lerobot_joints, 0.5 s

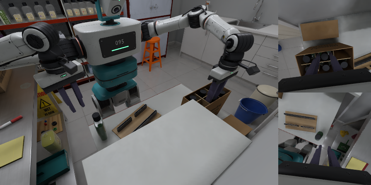R joints 121 74 -95 129 -67 104 -134, 310 -300 234, 0 0 -100, 20 -98 0, 26. L joints 113 29 -119 67 -65 83 26, 576 238 172, 0 0 -100, -8 -100 0, 40. Torso joints 395. Base. Camera 729 -293 586, -62 43 -65, 59 81 -2
{"right_j1.pos": 121.3, "right_j2.pos": 74.1, "right_j3.pos": -94.5, "right_j4.pos": 129.1, "right_j5.pos": -66.7, "right_j6.pos": 104.2, "right_j7.pos": -134.2, "right_grip.pos": 20, "left_j1.pos": 113.2, "left_j2.pos": 29.0, "left_j3.pos": -119.3, "left_j4.pos": 67.0, "left_j5.pos": -64.7, "left_j6.pos": 82.7, "left_j7.pos": 26.4, "left_grip.pos": 31, "t1.pos": 394.6, "forward.pos": 0.0, "left.pos": 0.0, "turn_left.pos": 0.0}

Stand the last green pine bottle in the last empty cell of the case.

{"right_j1.pos": 121.3, "right_j2.pos": 74.1, "right_j3.pos": -94.5, "right_j4.pos": 129.1, "right_j5.pos": -66.7, "right_j6.pos": 104.2, "right_j7.pos": -134.3, "right_grip.pos": 20, "left_j1.pos": 117.7, "left_j2.pos": 27.4, "left_j3.pos": -115.8, "left_j4.pos": 67.3, "left_j5.pos": -63.1, "left_j6.pos": 88.8, "left_j7.pos": 22.5, "left_grip.pos": 31, "t1.pos": 394.6, "forward.pos": 0.0, "left.pos": 0.0, "turn_left.pos": 0.0}
